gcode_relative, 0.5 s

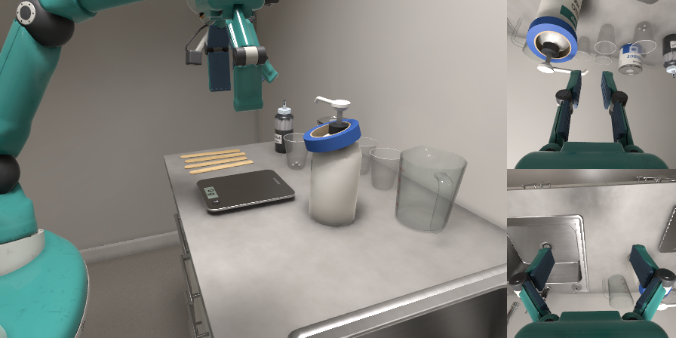R 474 -246 324, 0 0 -100, 0 100 0, 96. L 627 63 305, 62 1 -78, -15 98 -10, 27. Camera 380 -589 396, 29 87 -40, 94 -33 -2

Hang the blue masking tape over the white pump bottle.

M2
